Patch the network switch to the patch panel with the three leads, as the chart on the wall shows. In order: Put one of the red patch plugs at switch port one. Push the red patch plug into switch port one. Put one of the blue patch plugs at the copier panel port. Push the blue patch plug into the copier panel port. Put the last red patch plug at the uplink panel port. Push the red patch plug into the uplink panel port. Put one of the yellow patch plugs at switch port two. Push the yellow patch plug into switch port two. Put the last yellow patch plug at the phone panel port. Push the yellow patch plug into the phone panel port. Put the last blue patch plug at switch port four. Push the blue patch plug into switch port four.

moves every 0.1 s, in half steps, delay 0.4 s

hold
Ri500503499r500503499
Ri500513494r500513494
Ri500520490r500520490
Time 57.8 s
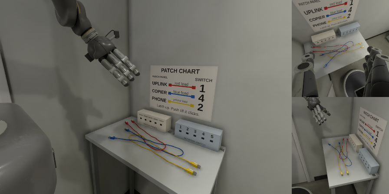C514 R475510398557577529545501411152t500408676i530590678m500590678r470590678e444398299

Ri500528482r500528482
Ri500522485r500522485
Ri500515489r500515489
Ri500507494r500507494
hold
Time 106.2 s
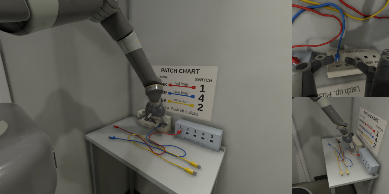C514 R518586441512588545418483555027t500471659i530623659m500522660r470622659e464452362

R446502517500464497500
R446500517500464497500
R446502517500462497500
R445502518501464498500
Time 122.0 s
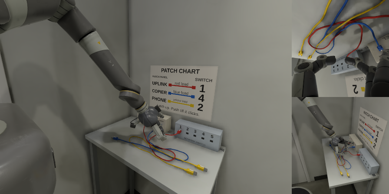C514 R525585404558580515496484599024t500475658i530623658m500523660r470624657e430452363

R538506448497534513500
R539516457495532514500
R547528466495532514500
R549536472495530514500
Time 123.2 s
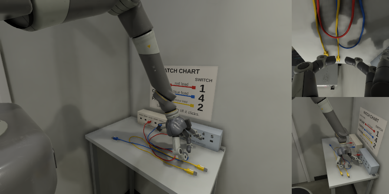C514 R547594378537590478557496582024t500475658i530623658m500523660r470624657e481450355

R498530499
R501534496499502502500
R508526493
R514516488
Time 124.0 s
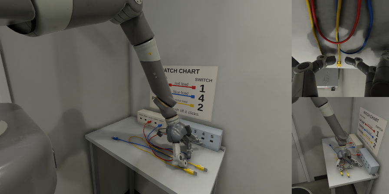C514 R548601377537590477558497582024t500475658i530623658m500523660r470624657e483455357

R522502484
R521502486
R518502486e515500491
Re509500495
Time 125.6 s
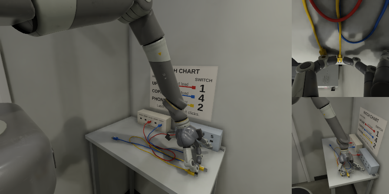C514 R557601370537590477558497582013t500480658i530623658m500516660r470624657e489456353

Rt500503497i500500499m500494496r500498502
Rt500506495i500497503m500488492r500493506
Rt500509493i500493506m500484489
Ri500492506m500484490r500492506
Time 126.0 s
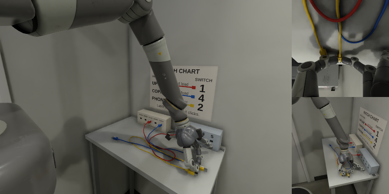C514 R557601370537590477558497581007t500482659i530623658m500513661r470624657e489456353

Rt500511494i500491507r500492506
Ri500491507r500492506
Rr500492505
Ri500491506r500492505
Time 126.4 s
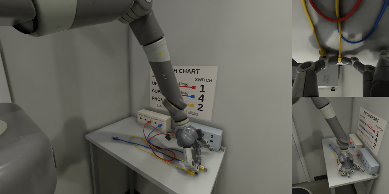C514 R557601370537590477558497582007t500482658i530619662m500512660r470619662e489456353

Rr500492505
R498500496t500510494r500492505
R496486495r500492504
R494468498
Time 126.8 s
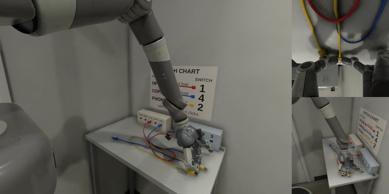C514 R557601371537590478558496582007t500482658i530616665m500512660r470609669e489456353

R490454503497492500500
R484448508497482500500t500507496i500503498m500488493r500496502
R477450510497474500500m500489494
R472456513500468500500i500505497m500488493
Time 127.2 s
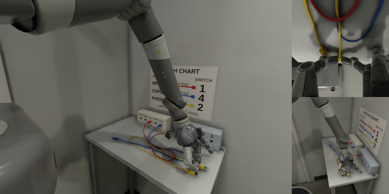C514 R556599370537590478558496582007t500482658i530605672m500512660r470599674e488454353

R476468514500466500500t500508495m500486492
R485480516499466502500t500509495m500485491
R491492518499466502500t500510494m500484490
R495498516500466500500
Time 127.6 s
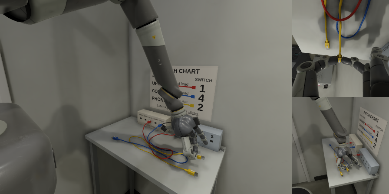C514 R552588372540590484544497590007t500482658i530602674m500512661r470595676e484444350

R495500516500466500500
R494500518500466500500
R495500519500466500500
R496500518500464500500
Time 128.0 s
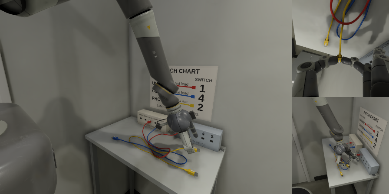C514 R549584376543590495518497598007t500482658i530607671m500512660r470594677e479438348

R496500518500464500500
R495500516502466501500
R495500516502466501500
R496500518500466500500
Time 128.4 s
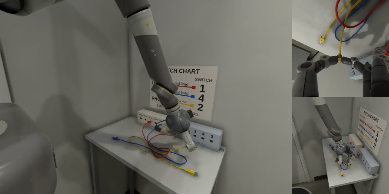C514 R548584381543590506491497600007t500482658i530607671m500512660r470594677e478437348

R496500518500466500500
R495500519500466500500
R495500519500466500500e495506506
R497500520500466500500
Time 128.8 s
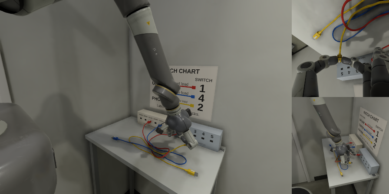C514 R547584385539590518465497593007t500482658i530607671m500512660r470594677e477436348

R500504533500466500500
R508508545500466500500
R511512554502468501500
R511514557502472501500
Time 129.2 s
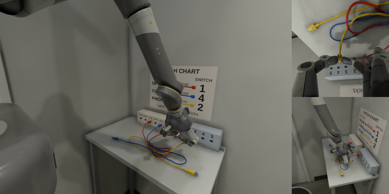C514 R546584389533590527441498581007t500482658i530607671m500512660r470594677e476437349

R512514547500482500500
R510512536500492500500
R510512526t500509495m500486492
R512514520t500506497m500490495r500499500
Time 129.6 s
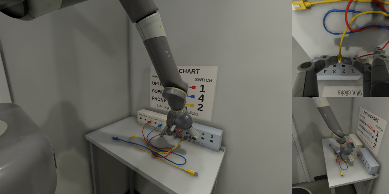C514 R547587400525590534423498563007t500482658i530607671m500512660r470594677e482441348

R509508512t500505497m500492495
Rm500491496
Rr500501500
hold
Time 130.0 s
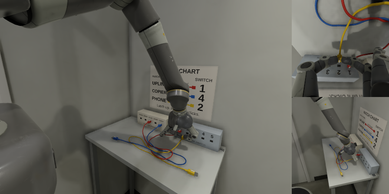C514 R549590407523591535419498558007t500482658i530607671m500512661r470594677e483447352

R503500502t500507497i500501499m500490495r500501499
R507500511t500507496m500489494
R511498519499500502500
R514498521
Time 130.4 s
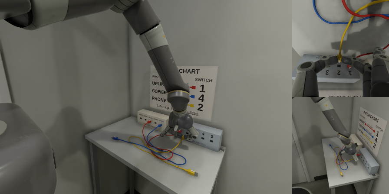C514 R550591408523591536419498558007t500482658i530607671m500512661r470594677e484449353

R515500519
R512500514
R508498509
R505500506
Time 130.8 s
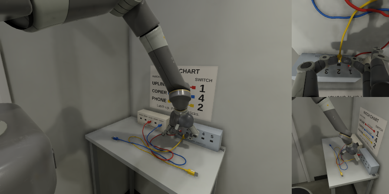C514 R552590411523591535419497558007t500482659i530604673m500512661r470594676e483451354

R506500505
R506500505500500497500
R505498504498500496500
R505498506t500508496m500488493
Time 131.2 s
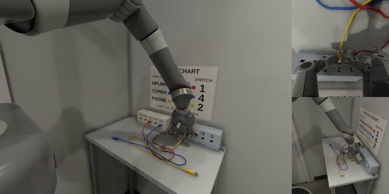C514 R554590414522591535419497558007t500482659i530603673m500512661r470594676e482454356

R504498508t500510495m500486492
R505500506503500502500t500511494m500484490
R505500506505500506500t500512493m500482488
R504500505502500504500t500513492m500480487
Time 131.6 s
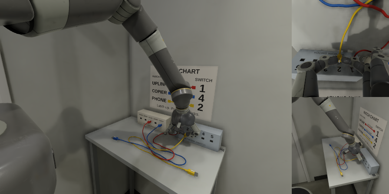C514 R555590415524591534419499558007t500482659i530603673m500512661r470594676e481455357

R505498506500500497500t500514492m500478486
hold
hold
R504500505500500500500i500506496
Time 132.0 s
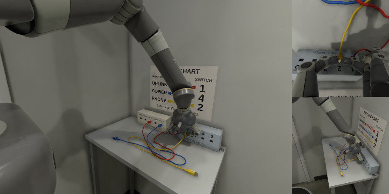C514 R555590416521591536419496558007t500482659i530603673m500512661r470594676e482455357

Rt500510494m500484490r500508497
R502500504t500503497i500512492m500497496r500516491
Rt500497500i500519486m500506499r500522487
Rt500496499m500508499
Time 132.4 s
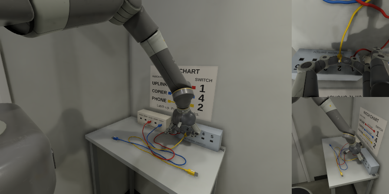C514 R555590416523591535419497559007t500482659i530603673m500512661r470594676e482455357

Ri500509492m500508500r500513491
Ri500505496m500504501r500510492
Rt500499500i500505496
Ri500505496
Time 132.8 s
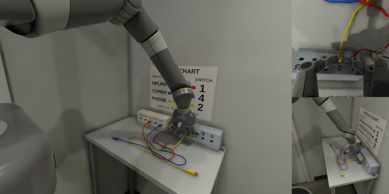C514 R556590416523591535419498559009t500481658i530616665m500514659r470612666e482456357

Ri500504496m500499500
R497500498
R495504491502500504500i500502498
R493506487507500508500i500503497
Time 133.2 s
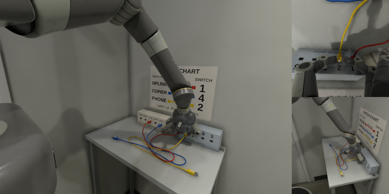C514 R556590416523591535419498559018t500478658i530622660m500520660r470624658e482456357

R494510482510500510500
R494512485511500511500i500504496
R495510491513500510500
R496508495509500507500i500503497
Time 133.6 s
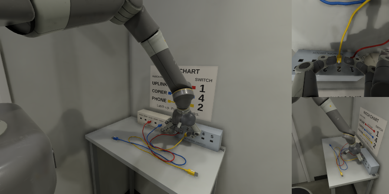C514 R555591415521591536419495558018t500478658i530621660m500519660r470624657e482455357

hold
hold
R500500500502500501500i500503497
hold
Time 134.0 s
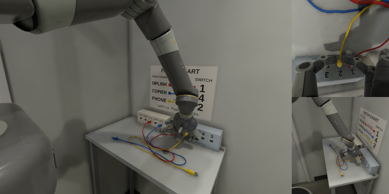C514 R553593413515589544420485558018t500478658i530621660m500519660r470625657e492453351

Ri500503497
Rt500504500i500505495m500496500
R500500500500498500500t500505500i500506495m500495500
R500500500m500495500
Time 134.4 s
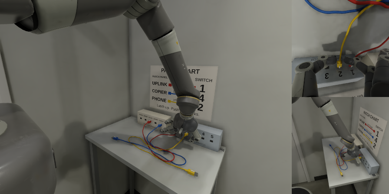C514 R553593413513588545420483558018t500478658i530620662m500519660r470625657e494453349

Rt500504500m500496500
R498500503t500500499m500498499r500500501
R499500504t500503498i500498501m500493496r500495504
R501500506t500500499i500501499m500498499r500499500
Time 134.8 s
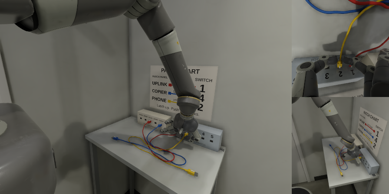C514 R553593413513588545420483557011t500481658i530621661m500516660r470625657e494454349

R505498506t500502499i500499501m500495498r500498502
R507496511t500503499i500497502m500496499r500498502
R509496512i500493506r500495504
R512494514i500492506m500497499r500492506
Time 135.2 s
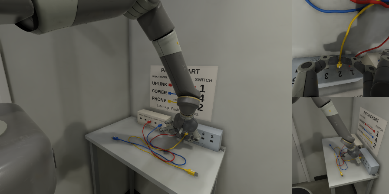C514 R553594413513588545420483557004t500484657i530622660m500511658r470622660e494454349

R511494516t500502500i500492506
R511494519m500499500
Rt500501500i500496503r500498501
Rt500501501i500499500r500499500
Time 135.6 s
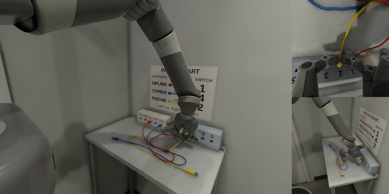C514 R554593414513588545420483557002t500484656i530617664m500510658r470617664e494455350

Ri500502498m500500501r500500499
Rt500500501i500504497r500501499
Ri500503498r500502499
R504494508t500498501i500504497m500503500r500505497
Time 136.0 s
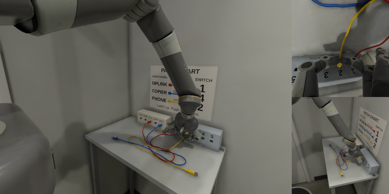C514 R555593415513588545420482557002t500484656i530610669m500510659r470611668e493455350

R500490503t500494502i500508494m500508501r500509493
R498484499t500491501i500511491m500511501r500511491
R496476495m500510501
R494466488498502499500t500493500m500506500
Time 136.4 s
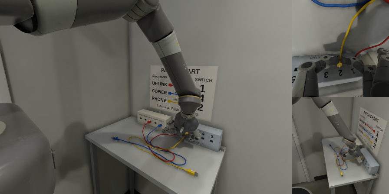C514 R554593415513588545420482557003t500484657i530613666m500511659r470612667e493455350

R494462482497506500500t500497500
R492472474497518500500t500499500i500501499r500501499
R491488463498530499500
R490496457497534498500
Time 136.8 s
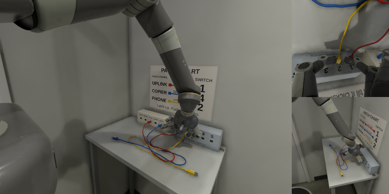C514 R554589414513588545420483557021t500477658i530623658m500521660r470623658e493452349

R492500458497536498500
R491502463497536498500
R491504463496536499500
R493502464496536499500
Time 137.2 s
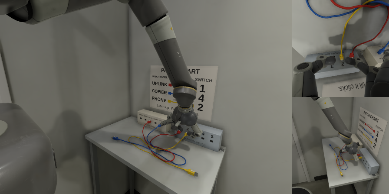C514 R552584407521589541431484570024t500475658i530624657m500523660r470624657e488444347

R493502464496536499500
R491502463496536499500
R491502465496534499500
R491502465496534499500
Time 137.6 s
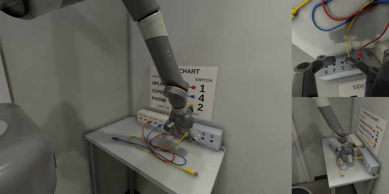C514 R551584398532589532453486587024t500475658i530624657m500523660r470624657e483440347

R493502464496536499500
R491504463494536501500
R493504464494536501500
R493502464496536499500
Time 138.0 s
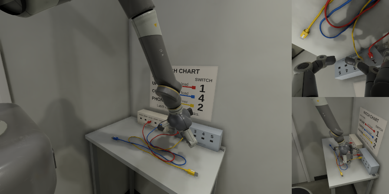C514 R549585390540590519478489597024t500475658i530624657m500523660r470624657e481438347

R491502465497534500500
R491504465496534502500
R494510462496536502500
R494524455496536502500
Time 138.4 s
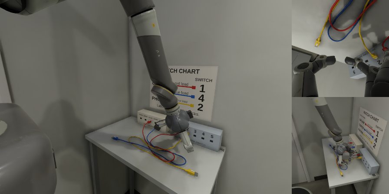C514 R548585382543590505506492599024t500475658i530624657m500523660r470624657e482437346

R490536451496534502500
R490536457496528502500
R495528468497520500500
R498516483500510500500
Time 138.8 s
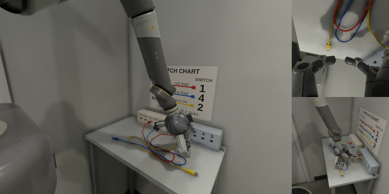C514 R546587373542590491533494594024t500475658i530625657m500523660r470624657e483438346

hold
hold
hold
R501510498
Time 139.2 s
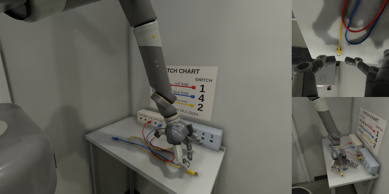C514 R545594364538590481551496586024t500475658i530624657m500523660r470624657e485443348

R500522497499502502500
R500526497
R498522499500502500500
R498520499
R500516500
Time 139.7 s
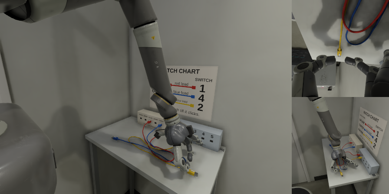C514 R545595364538591481551496586024t500475658i530625657m500523660r470624657e485444349

R500510500
hold
hold
hold
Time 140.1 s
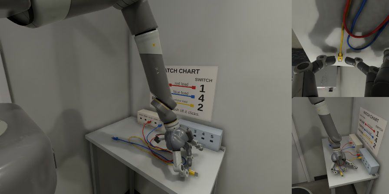C514 R544600364537591480552497585024t500475658i530625657m500523660r470624657e486448351

hold
Rt500505500m500495500
R500500500
Rt500505500m500495500
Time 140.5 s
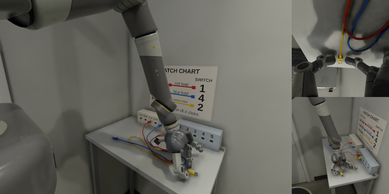C514 R544602364537591480552497585024t500475658i530625657m500523660r470624657e486449352

Rt500504500m500495500
Rm500495500
Rt500503500m500495500
Rt500504500m500495500
Rt500504500m500495500
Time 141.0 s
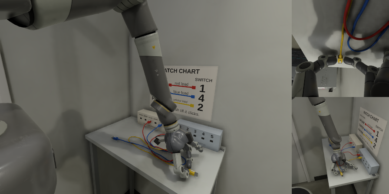C514 R544602364537591480552497585016t500479658i530625657m500518660r470624657e486449352

Rt500501499i500499501m500496498r500499501
Rt500501498i500496504m500495496r500496504
Rt500504497i500494505m500493496r500495505
Ri500493506r500493506
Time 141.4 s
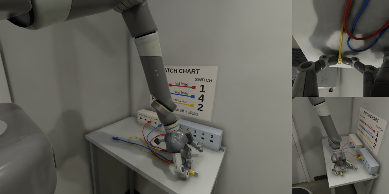C514 R544602364537591480552497585008t500482658i530625657m500514660r470624657e486449352

Rm500493497r500496503
Rt500505498i500494505m500492497r500498502
Rt500506497m500492496r500496503
Rm500491496r500494504
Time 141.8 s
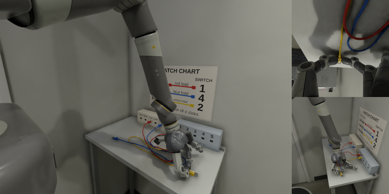C514 R544602364537591480552497585007t500482658i530622660m500513660r470622659e486449352

R498492499t500507497i500496503m500490495r500496503
R494474495t500507496r500495503
R483454492500496500500t500508496i500496503m500489494r500494504
R467438490500488500500i500495503m500488493
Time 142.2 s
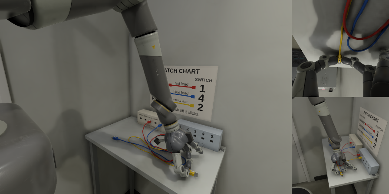C514 R544601364538591481552496585007t500482658i530618663m500512660r470616664e486449352

R460436499497480500500t500508495i500494504r500492505
R462446513497474500500t500507496i500493504m500489494r500493504
R465462531500470500500t500508495i500492505m500488493r500494504
R465476549500468500500t500509495i500493504m500486492r500495503
